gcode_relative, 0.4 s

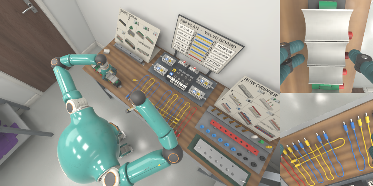R 372 11 1088, 0 0 -100, 0 100 0, 126, tips 0 -75 146, 12 74 147, -12 74 147. L 321 417 941, 1 0 -100, -95 -31 -1, 67, tips 0 43 146, 12 -41 146, -12 -41 146. Base. Camera 305 -184 1905, 14 34 -93, 86 -51 -6

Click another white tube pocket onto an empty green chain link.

T2 G91 G1 X0.0 Y0.0 Z3.4 A0.0 B0.0 C0.0 S67.2
